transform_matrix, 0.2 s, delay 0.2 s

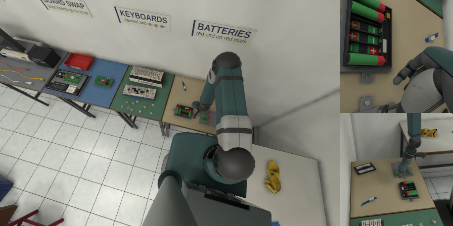R 457 76 57, 0 -39 -92, 69 66 -28, 26, tips 15 18 125, 15 75 125, 6 43 74. Camera -5 187 1040, 36 9 -93, 25 -97 0
matrix: -0.720 0.694 -0.003 0.457 0.640 0.663 -0.388 0.076 -0.267 -0.282 -0.922 0.057; gripper: 0.026; thumb: 0.015 0.018 0.125; index: 0.015 0.075 0.125; middle: 0.006 0.043 0.074

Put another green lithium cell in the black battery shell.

matrix: -0.190 0.980 0.064 0.481 0.973 0.197 -0.123 0.020 -0.133 0.039 -0.990 0.053; index: 0.015 0.076 0.125; middle: 0.006 0.044 0.074
